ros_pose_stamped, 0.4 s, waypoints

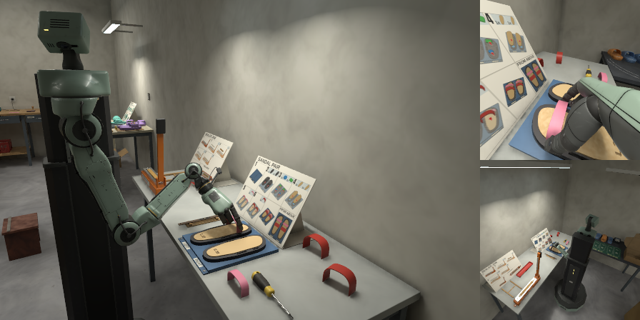R 168 518 64, -1 46 -89, 100 -1 -1, 58, tips 18 6 149, 20 112 151, 8 54 76, -13 51 67. Base. Camera 1203 -54 644, -84 48 -26, 50 87 1
pose: {position: {x: 0.1685, y: 0.5183, z: 0.0644}, orientation: {x: -0.691, y: -0.683, z: -0.165, w: 0.172}}
gripper: {position: 0.0583}
thumb: {thumb_x: 0.0178, thumb_y: 0.0056, thumb_z: 0.1490}
index: {index_x: 0.0204, index_y: 0.1125, index_z: 0.1509}
middle: {middle_x: 0.0080, middle_y: 0.0535, middle_z: 0.0761}
ring: {ring_x: -0.0134, ring_y: 0.0514, ring_z: 0.0671}
base: {forward: 0.0000, left: 0.0000, turn_left: 0.000}

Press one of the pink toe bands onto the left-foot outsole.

pose: {position: {x: 0.1674, y: 0.5180, z: 0.0601}, orientation: {x: -0.697, y: -0.672, z: -0.167, w: 0.184}}
gripper: {position: 0.0436}
thumb: {thumb_x: 0.0208, thumb_y: 0.0416, thumb_z: 0.1450}
index: {index_x: 0.0224, index_y: 0.0763, index_z: 0.1498}
middle: {middle_x: 0.0080, middle_y: 0.0536, middle_z: 0.0760}
ring: {ring_x: -0.0133, ring_y: 0.0510, ring_z: 0.0673}
base: {forward: -0.0003, left: 0.0000, turn_left: 0.000}
